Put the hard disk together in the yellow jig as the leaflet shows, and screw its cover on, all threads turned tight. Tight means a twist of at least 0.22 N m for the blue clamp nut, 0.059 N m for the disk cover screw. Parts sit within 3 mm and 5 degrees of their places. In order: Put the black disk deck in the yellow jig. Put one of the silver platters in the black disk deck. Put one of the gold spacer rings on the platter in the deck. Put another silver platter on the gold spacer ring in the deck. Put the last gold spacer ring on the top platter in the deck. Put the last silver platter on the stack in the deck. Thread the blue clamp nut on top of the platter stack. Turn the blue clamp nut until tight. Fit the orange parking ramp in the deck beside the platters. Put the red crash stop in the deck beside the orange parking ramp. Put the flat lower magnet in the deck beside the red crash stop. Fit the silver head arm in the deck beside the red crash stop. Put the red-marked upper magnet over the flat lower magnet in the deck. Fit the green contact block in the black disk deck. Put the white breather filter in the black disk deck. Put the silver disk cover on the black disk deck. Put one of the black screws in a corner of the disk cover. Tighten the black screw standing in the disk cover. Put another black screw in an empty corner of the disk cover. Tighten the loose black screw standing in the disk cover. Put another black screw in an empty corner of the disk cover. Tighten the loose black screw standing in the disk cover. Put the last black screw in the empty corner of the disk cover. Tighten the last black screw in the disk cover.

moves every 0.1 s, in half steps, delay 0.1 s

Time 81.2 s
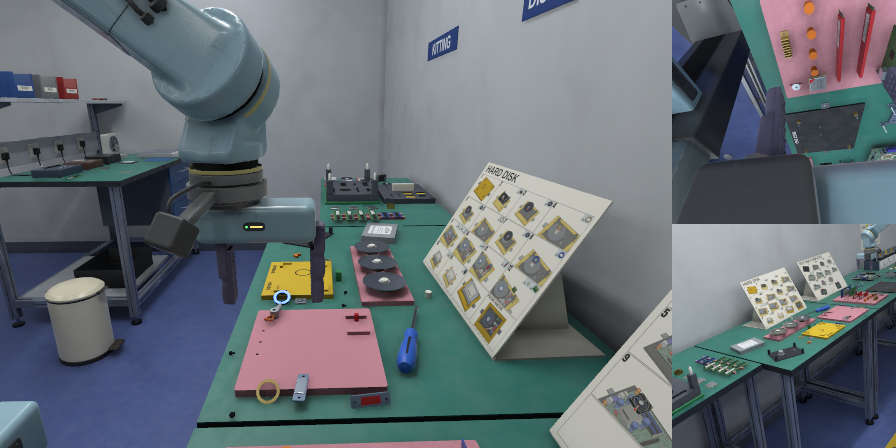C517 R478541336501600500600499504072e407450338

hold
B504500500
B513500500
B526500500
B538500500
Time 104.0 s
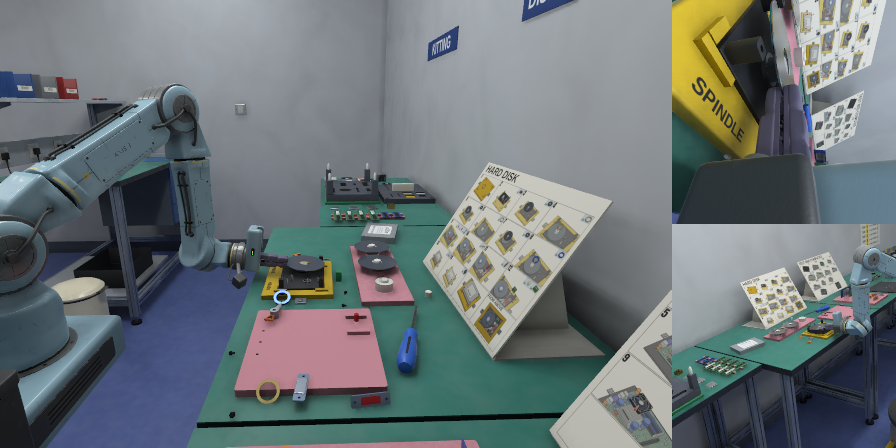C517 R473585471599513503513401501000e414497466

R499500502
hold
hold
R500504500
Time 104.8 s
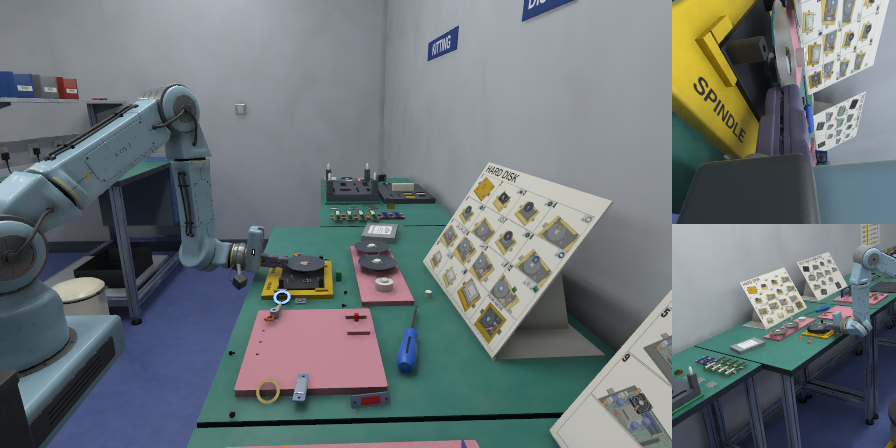C517 R473586471599513503513401501001e414498466

R500514500
R500498500
R500494500499500502500
hold
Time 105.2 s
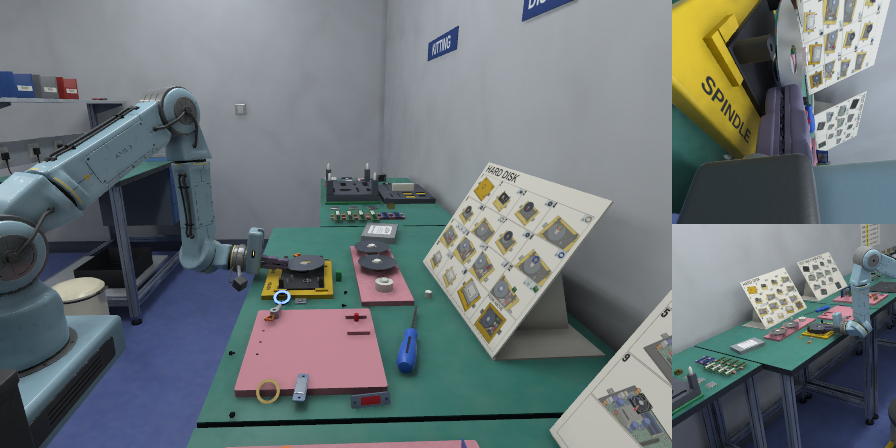C517 R473586471599513503513401501001e414499467

hold
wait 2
R500504500
R500508500
hold
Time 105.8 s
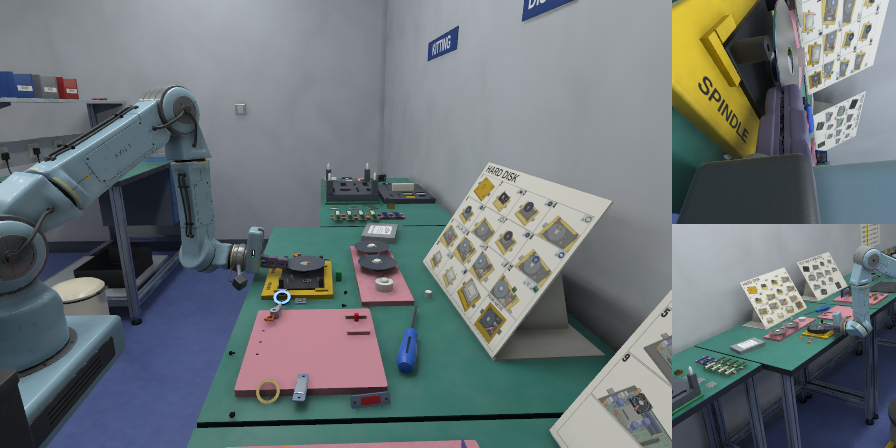C517 R473586471599513503513401501001e413498467

hold
hold
R500498500
R500494500
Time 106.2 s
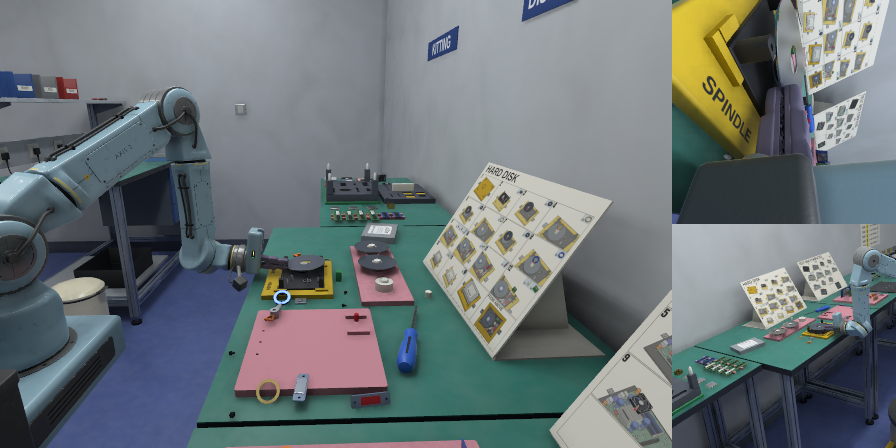C517 R473587471599513503512401501001e413499468

R498490499
R498488499500500500500
hold
hold
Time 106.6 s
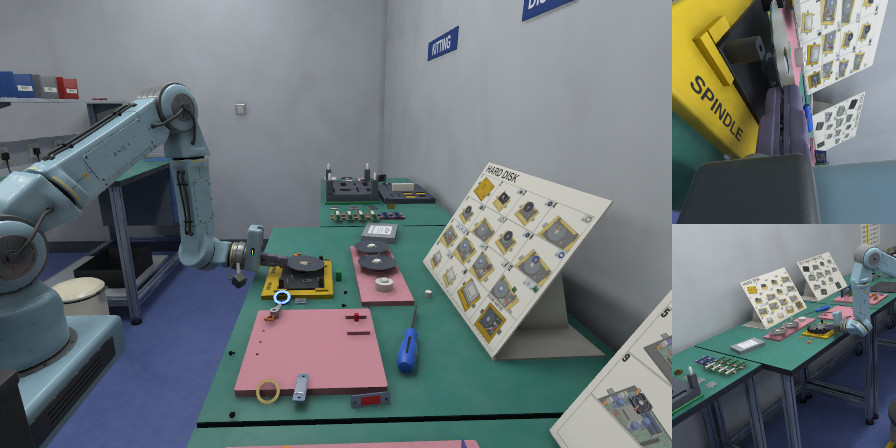C517 R473585471599513503513401501000e413497466

hold
R500502500
R500506500
R500510500
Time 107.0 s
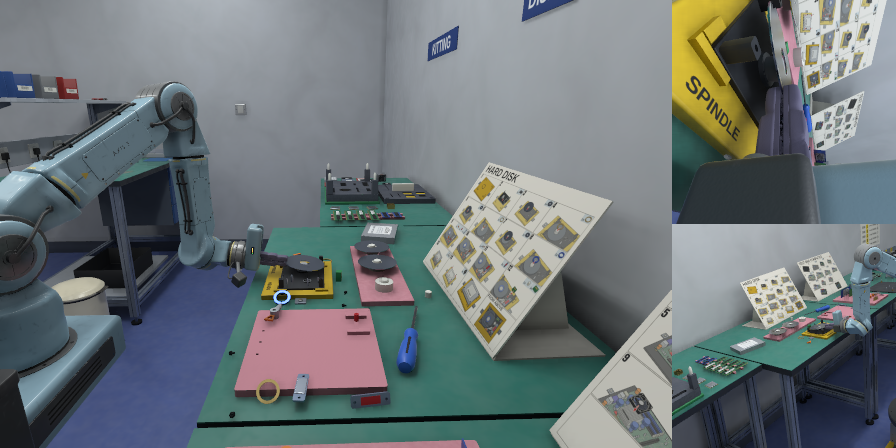C517 R473584471599513503513401501000e413497466

R500512500
R500512500
R500512500
R500512500
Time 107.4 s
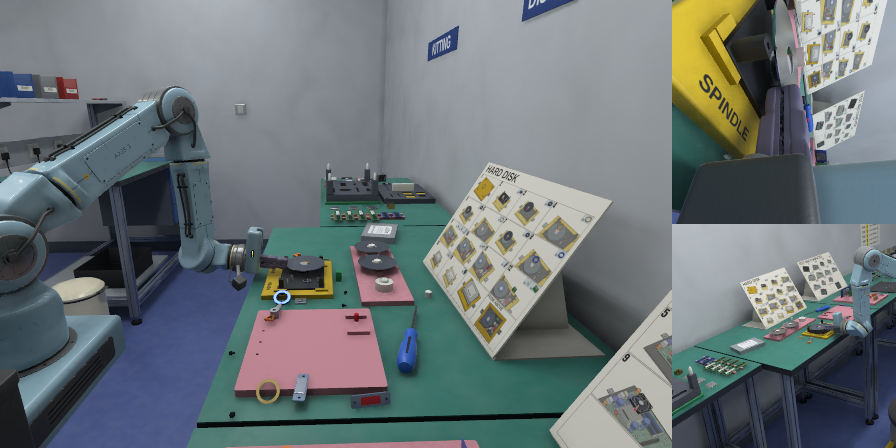C517 R473586471599512503512401501001e412499468

hold
hold
hold
R500500500500500500500
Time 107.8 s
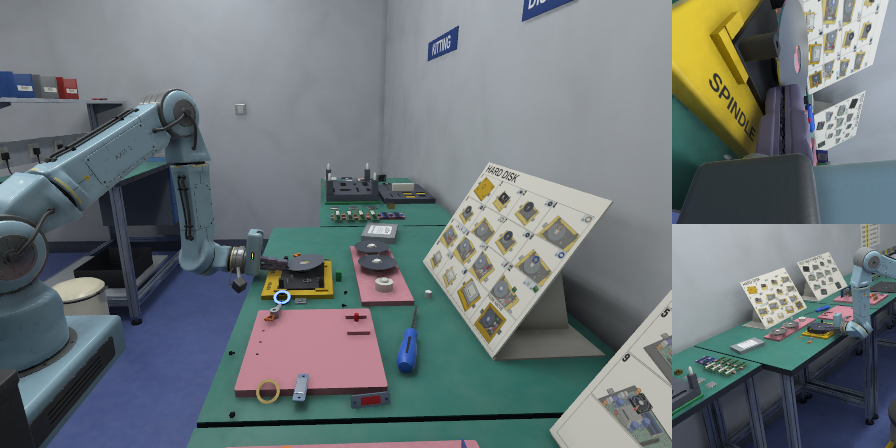C517 R473587471599512503512401501001e413500469

hold
hold
hold
R500504500499500502510
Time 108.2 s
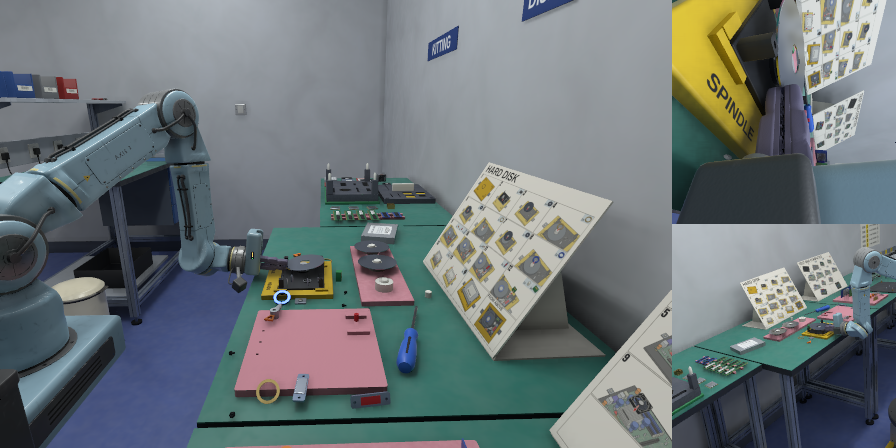C517 R473587471599511503511401501001e412500469

R500504500501500503503
R500502500501500503506
R498500499
R494500499499500502503
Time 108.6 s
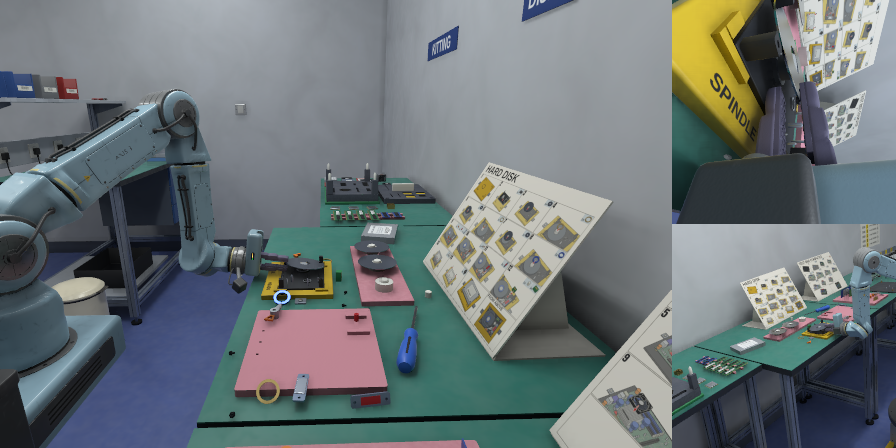C517 R473587471599512503512401501011e413500469

R489500500
R487498501
R485500500
R483498499
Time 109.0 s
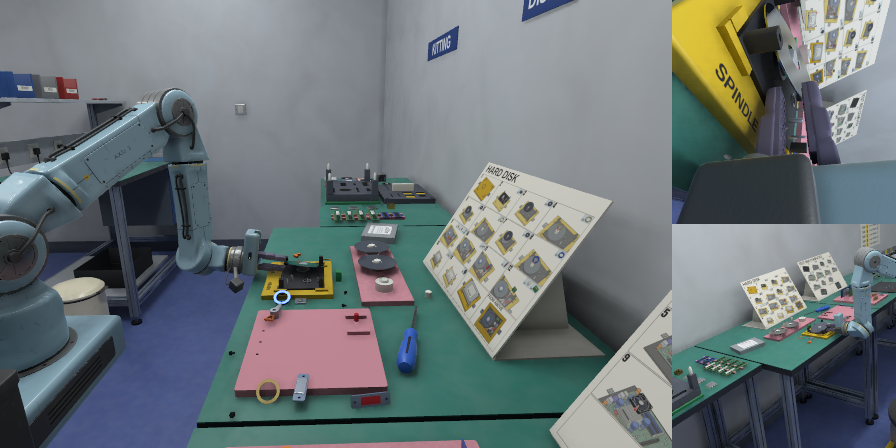C517 R471587471599513503513401501014e411499469

R483494499
R482486501
R487474501
R492464499e494464480
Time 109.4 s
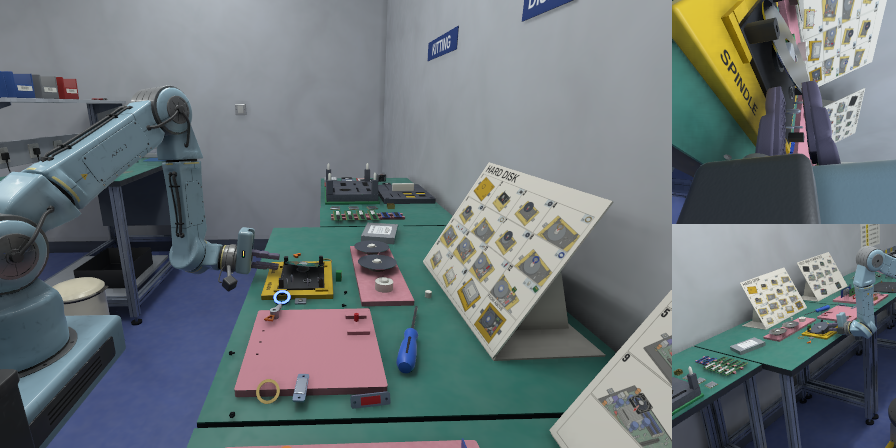C517 R467586471599513503513401501014e408498469

R496472498
R500488500
hold
hold
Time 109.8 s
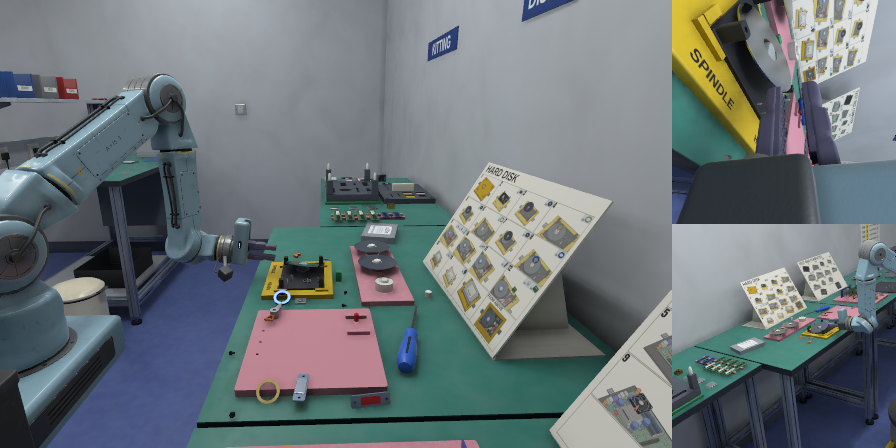C517 R466581470599513503513401501014e407493466

R502498501510506507533
R503496503522512514500
R506492505532518521500
R508492506539520526500
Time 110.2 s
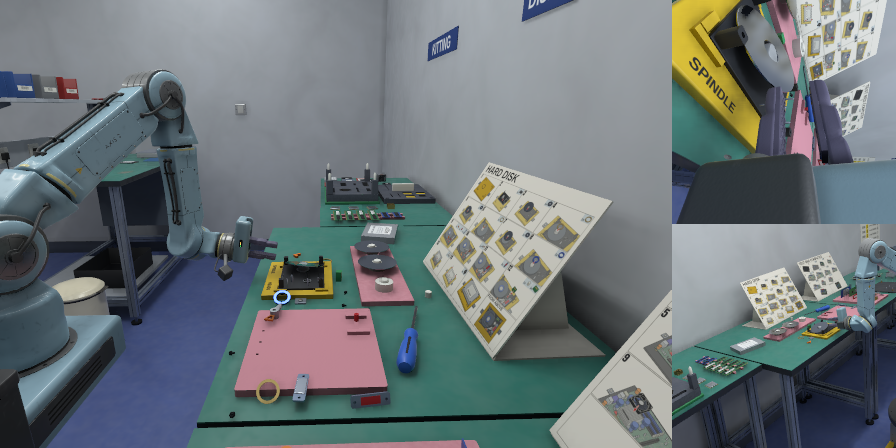C517 R467580471598518500518402493025e408490464

R512490508541518531500e529450441
R514492513538512537500e536448430
R520490520534502542500e539446419
R522492525530492546500
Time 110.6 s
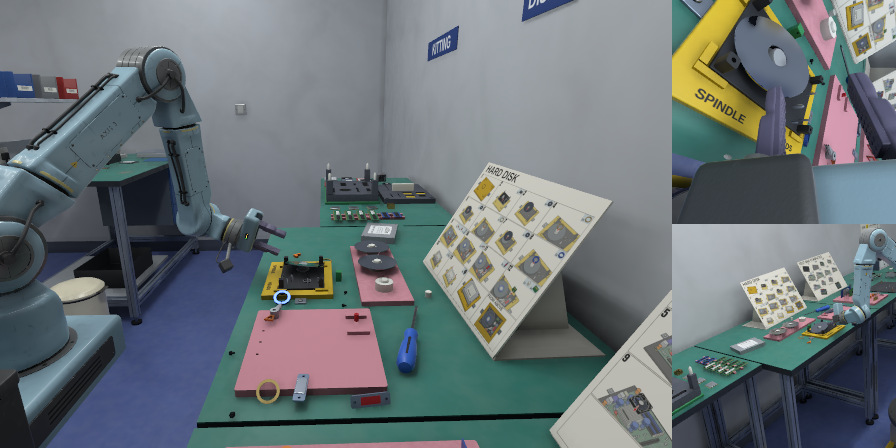C517 R469579473591541496536415462047e413479452

R525492528523482552500
R526492531517476551500
R522494525509478539500
R514498517502482529500
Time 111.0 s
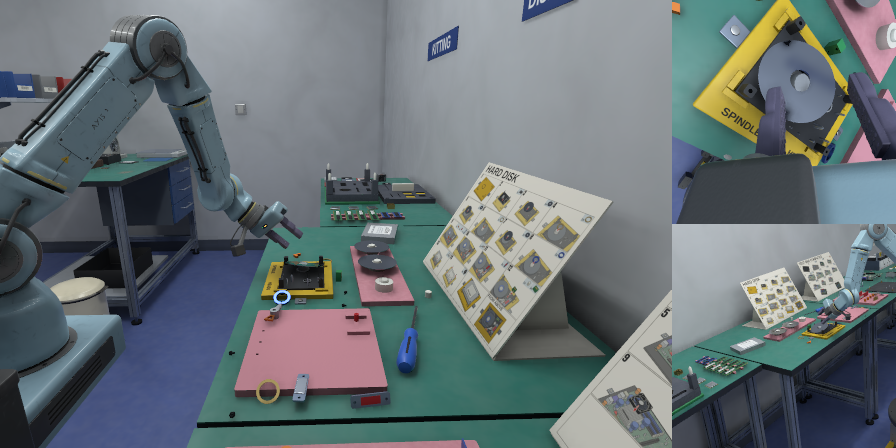C517 R474577479570570513567442455047e421470434

R511502514500486524500
R514500513500486524500
R512502512499486522500e522506479
R510500511498488519500e538512469
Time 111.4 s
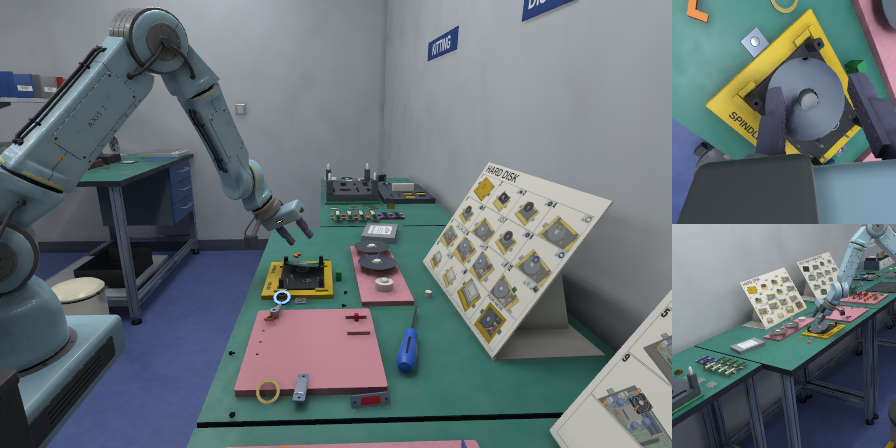C517 R477577482552583521583458463047e424469430

R510502511496490518500e550518461
R510502511495490520500e556524457
R509504509494490519500
R511502509493488521500
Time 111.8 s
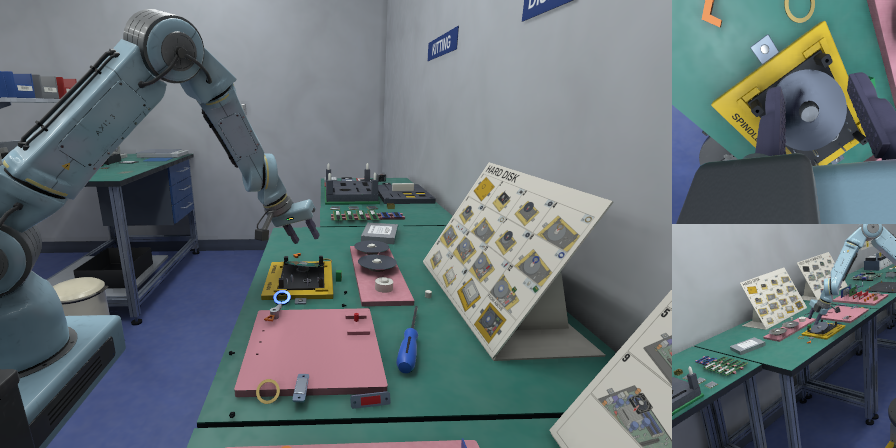C517 R479578484540589523590468470047e434473422

R516506514488484527500
R520510513481478533500
R520510518477476531500e575588490
R524512520476476524500e570600501
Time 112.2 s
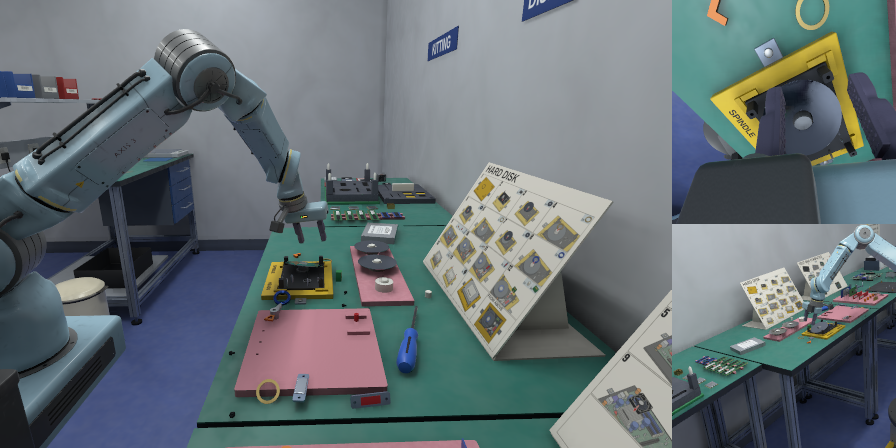C517 R483579487517597516598486484047e449485415

R529516518477478518500e560604514
R531526518482482512500e542596523
R531534518489488506500e530584526
R524538515e522570519
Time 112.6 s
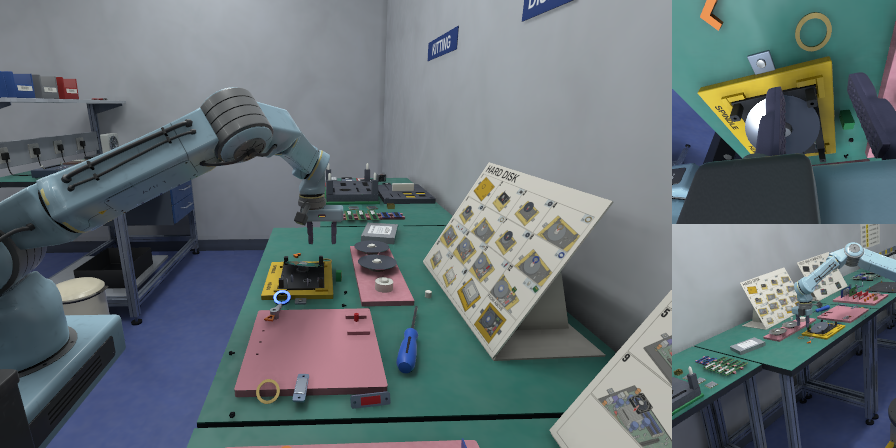C517 R488583492500600502600500501047e461506418

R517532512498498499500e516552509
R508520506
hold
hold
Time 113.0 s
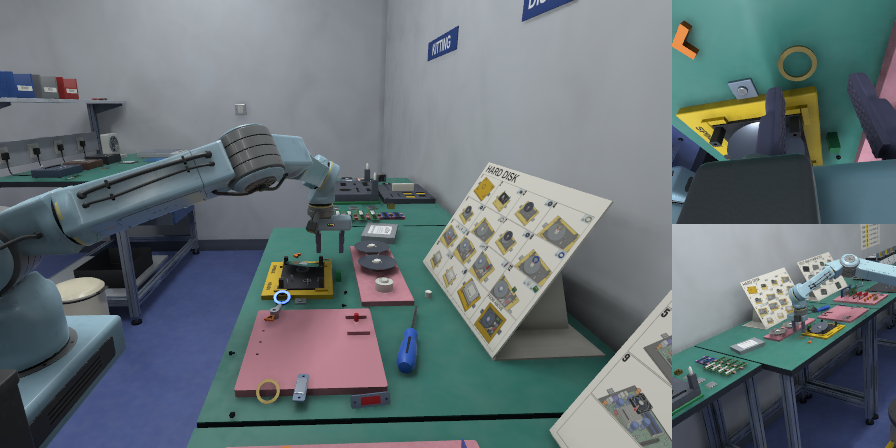C517 R492590494499600499600501504047e465517421

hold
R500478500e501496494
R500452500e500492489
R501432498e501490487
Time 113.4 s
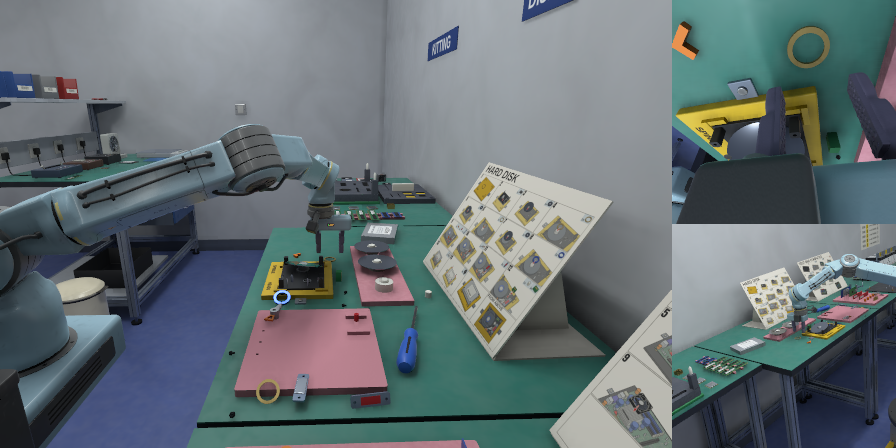C517 R492588494499600499600501504047e465517420

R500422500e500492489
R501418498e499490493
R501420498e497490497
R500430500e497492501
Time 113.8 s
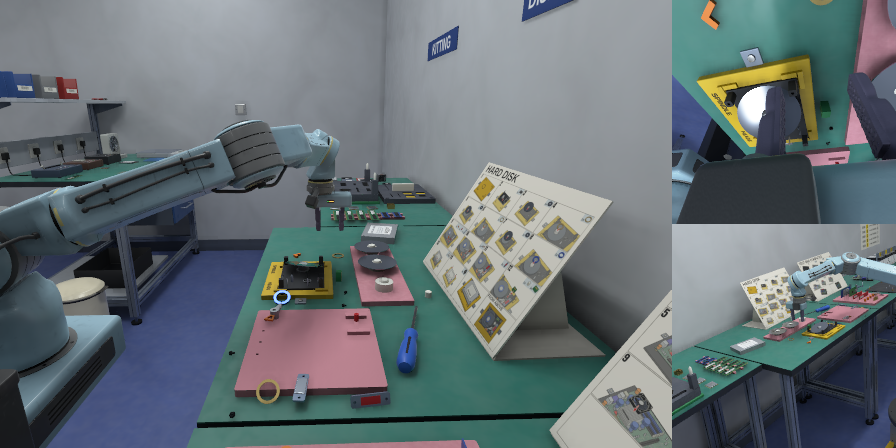C517 R492572494500600499600500504047e465515418

R500448500e497494503
R500470500e498498504
hold
hold
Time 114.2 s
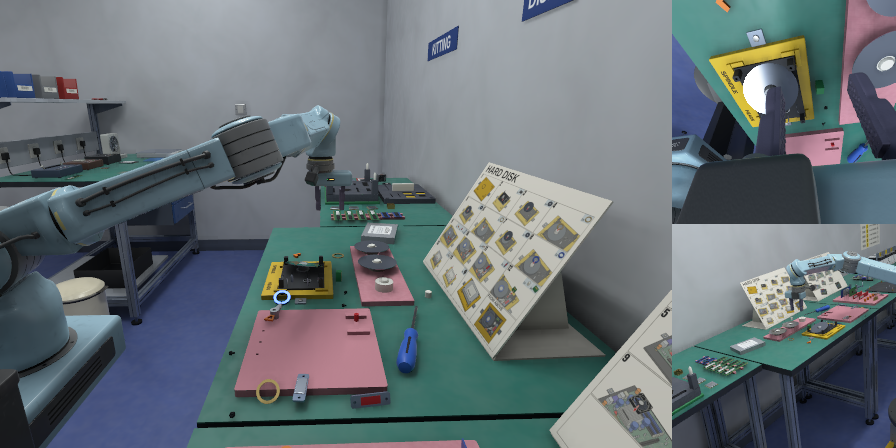C517 R492560494500600499600500504047e464513418

hold
hold
hold
R499500502501502498500
R500502504502502496500
